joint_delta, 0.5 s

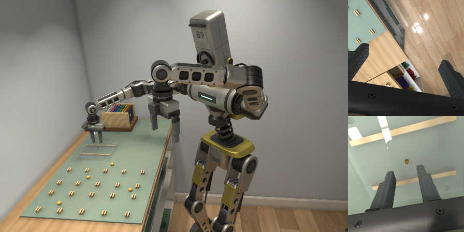R joints 71 62 -82 51 -91 77 -56, 472 -547 75, 0 0 -100, 70 -71 0, 34. L joints 135 26 -122 67 -51 98 -147, 500 197 430, 0 0 -100, 0 100 0, 110. Torso joints 446. Base. Camera 969 873 860, -55 -73 -41, -78 62 -4

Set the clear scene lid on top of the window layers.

R491477500470500487493500 L500500500499500500500500 B500500500
